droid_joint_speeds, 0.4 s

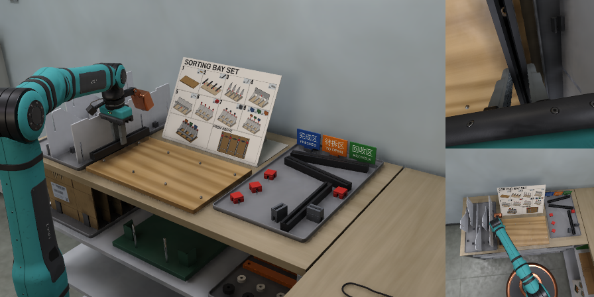R joints -15 -1 105 0 75 27, 623 151 65, 0 0 -100, 20 98 0, 23. Base. Camera -685 -935 827, 79 42 -44, 45 -89 -5

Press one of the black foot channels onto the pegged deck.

[0.00, 0.00, 0.03, 0.00, -0.03, 0.00, 1.00, 0.000, 0.000, 0.000]
